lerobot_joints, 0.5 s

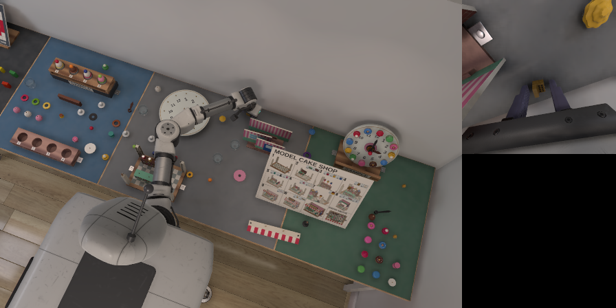R joints -25 86 99 67 -83 -70 -32, 913 -106 20, 21 -4 -98, 21 98 0, 38. Torso joints 645. Base. Camera 101 -257 1643, 34 9 -94, 34 -94 3
{"j1.pos": -24.6, "j2.pos": 86.5, "j3.pos": 98.9, "j4.pos": 67.0, "j5.pos": -83.4, "j6.pos": -70.0, "j7.pos": -32.3, "grip.pos": 34, "t1.pos": 645.1, "forward.pos": 0.0, "left.pos": 0.0, "turn_left.pos": 0.0}

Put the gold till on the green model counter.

{"j1.pos": -24.6, "j2.pos": 86.5, "j3.pos": 98.8, "j4.pos": 66.9, "j5.pos": -83.4, "j6.pos": -70.0, "j7.pos": -32.3, "grip.pos": 14, "t1.pos": 645.0, "forward.pos": 0.0, "left.pos": -0.3, "turn_left.pos": 0.0}
